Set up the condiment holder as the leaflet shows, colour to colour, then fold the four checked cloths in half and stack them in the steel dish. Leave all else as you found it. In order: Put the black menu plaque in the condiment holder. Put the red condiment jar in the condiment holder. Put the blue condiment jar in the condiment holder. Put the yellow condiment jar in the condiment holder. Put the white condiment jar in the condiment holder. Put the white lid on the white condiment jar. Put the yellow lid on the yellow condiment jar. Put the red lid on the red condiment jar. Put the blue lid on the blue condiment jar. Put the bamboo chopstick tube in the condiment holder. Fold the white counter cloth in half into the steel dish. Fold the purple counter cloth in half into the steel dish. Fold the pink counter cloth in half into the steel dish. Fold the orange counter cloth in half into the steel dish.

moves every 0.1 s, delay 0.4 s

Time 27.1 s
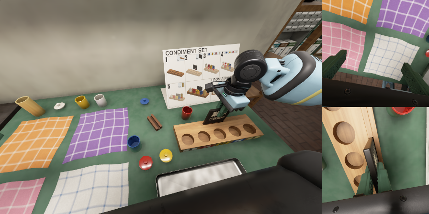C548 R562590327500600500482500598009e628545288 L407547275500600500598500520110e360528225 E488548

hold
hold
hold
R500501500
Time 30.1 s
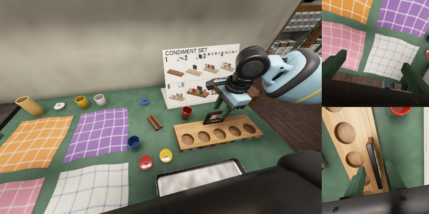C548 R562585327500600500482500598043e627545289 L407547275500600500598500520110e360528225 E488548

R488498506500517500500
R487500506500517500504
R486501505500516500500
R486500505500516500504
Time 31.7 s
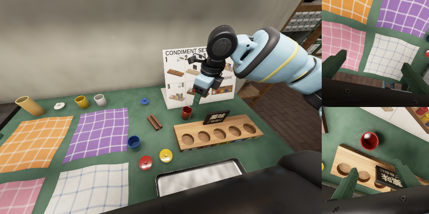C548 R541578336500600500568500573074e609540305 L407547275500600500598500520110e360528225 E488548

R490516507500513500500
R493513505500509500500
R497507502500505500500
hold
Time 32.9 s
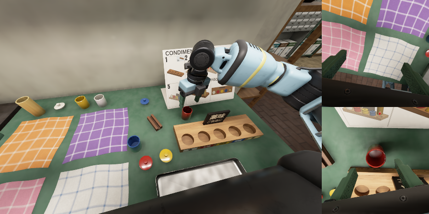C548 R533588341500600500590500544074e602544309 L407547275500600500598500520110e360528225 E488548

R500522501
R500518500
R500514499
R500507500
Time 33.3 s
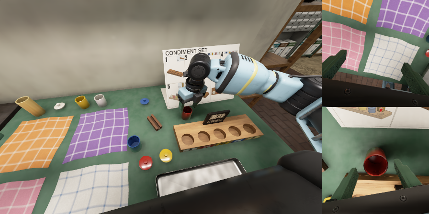C548 R533597341500600500590500544071e602549308 L407547275500600500598500520110e360528225 E488548

hold
hold
hold
R500500500500500500496
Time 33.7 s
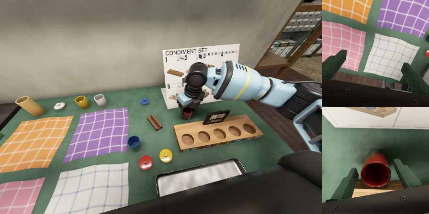C548 R533605341500600500590500544071e602553308 L407547275500600500598500520110e360528225 E488548

hold
R500500500500500500496
hold
R500500500500500500496
hold
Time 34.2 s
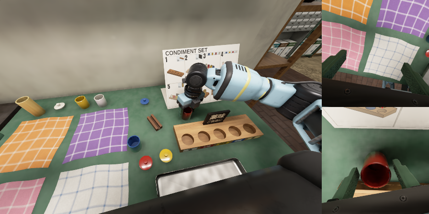C548 R533606341500600500590500544067e602553308 L407547275500600500598500520110e360528225 E488548

R500500500500500500496
hold
R500500500500500500496
hold
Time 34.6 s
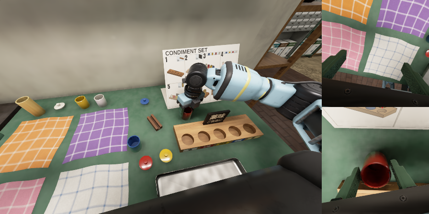C548 R533606341500600500590500544060e602553308 L407547275500600500598500520110e360528225 E488548

R500500500500500500496
hold
R500500499500500500496
hold
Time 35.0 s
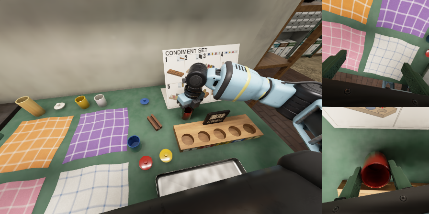C548 R533606341500600500590500544052e602553308 L407547275500600500598500520110e360528225 E488548

R500500500
hold
hold
R500492500e501492501
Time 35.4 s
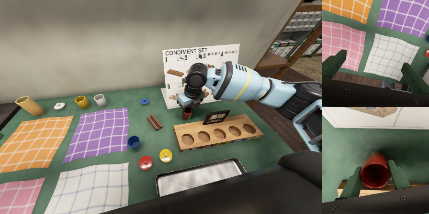C548 R533606341500600500590500544050e602553308 L407547275500600500598500520110e360528225 E488548

R500483500
R499472500
R499466500
R499464498
R500467495500500499500
R502476486500501499500
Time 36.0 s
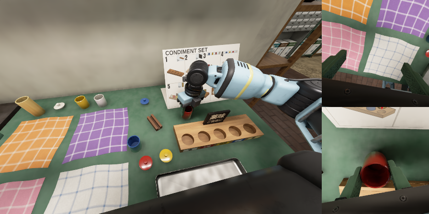C548 R533602341500600500590500544050e602550308 L407547275500600500598500520110e360528225 E488548

R505486477500502500500
R507494469500503500500
R507498465500504500500e516497491
R507500463500504500500e515496491
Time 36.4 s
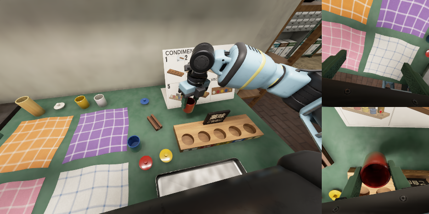C548 R533588340500600500590500544050e602545309 L407547275500600500598500520110e360528225 E488548

R508500464500503500500
R512502467499502500500
R516505471499502500500
R521510478
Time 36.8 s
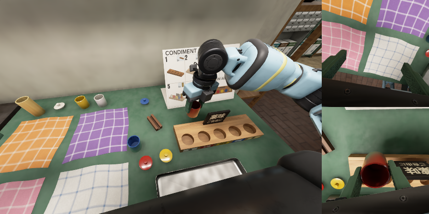C548 R535584327500600501592500540050e607543306 L407547275500600500598500520110e360528225 E488548

R522513485
R515514493
R506514497
R501512499
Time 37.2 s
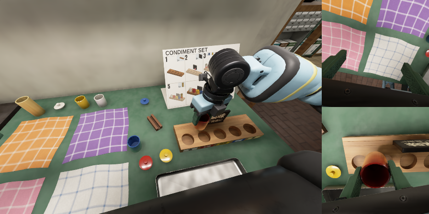C548 R539585314500600501593499537050e615543301 L407547275500600500598500520110e360528225 E488548

R500509500
hold
hold
hold
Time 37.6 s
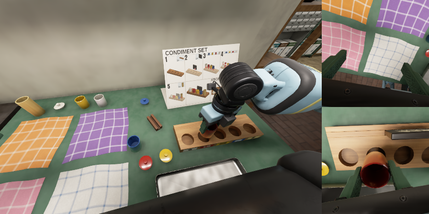C548 R547591309500600500593500536050e621546295 L407547275500600500598500520110e360528225 E488548

R500502501
R501504500
R501506500
R501508499
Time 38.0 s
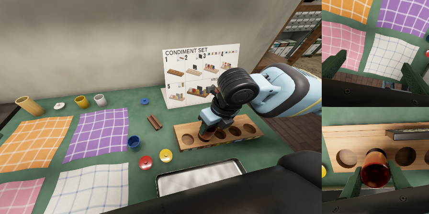C548 R547594309500600500593500536050e621547295 L407547275500600500598500520110e360528225 E488548

R501509500
R501509500
R500507500
R500505500
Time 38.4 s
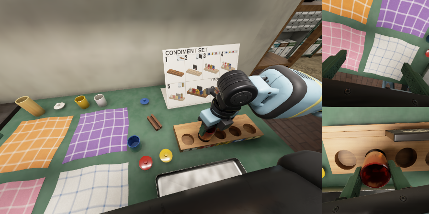C548 R547595309500600500593500536050e622547295 L407547275500600500598500520110e360528225 E488548

hold
hold
hold
R500502500
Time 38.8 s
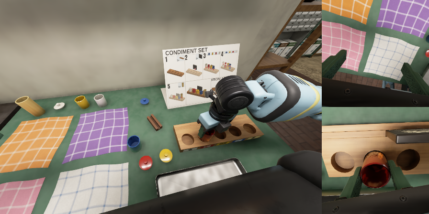C548 R547599309501600500593499536050e622549294 L407547275500600500598500520110e360528225 E488548

R500504500
R500506500
R499507500
R499507500
R500505500
